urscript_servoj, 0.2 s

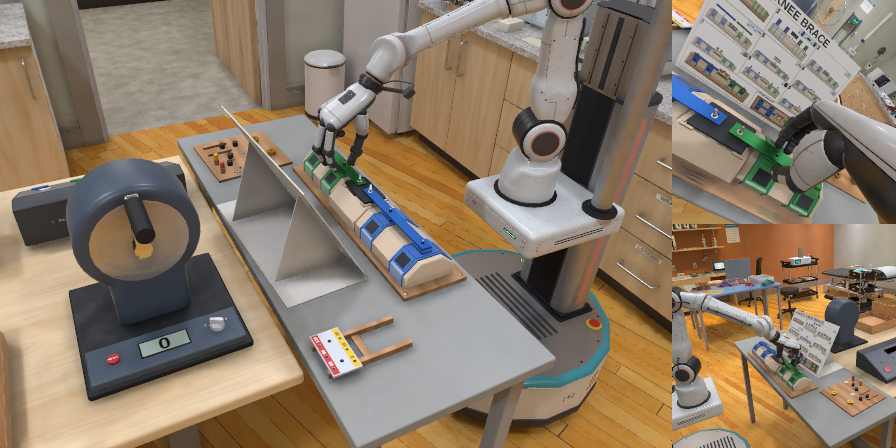R joints 25 -4 121 22 37 -60, 558 -146 94, 1 -1 -100, 100 4 1, 29, tips 21 40 176, 34 91 178, 9 91 178, -14 60 81, -31 59 73. Torso joints 321. Base. Camera 1107 1013 825, -34 -73 -59, -91 41 2
servoj([0.4423, -0.0639, 2.1101, 0.3882, 0.6503, -1.0459])
rq_move(200)
set_thumb([0.021, 0.040, 0.176])
set_index([0.034, 0.091, 0.178])
set_middle([0.009, 0.091, 0.178])
set_ring([-0.014, 0.060, 0.081])
set_little([-0.031, 0.059, 0.073])
set_torso([0.321])
set_base([0.000, 0.000, 0.0000])

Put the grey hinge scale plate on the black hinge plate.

servoj([0.4143, -0.0945, 2.0993, 0.3271, 0.6772, -0.9749])
rq_move(157)
set_thumb([0.021, 0.027, 0.176])
set_index([0.034, 0.105, 0.178])
set_middle([0.009, 0.105, 0.178])
set_ring([-0.014, 0.057, 0.091])
set_little([-0.030, 0.056, 0.081])
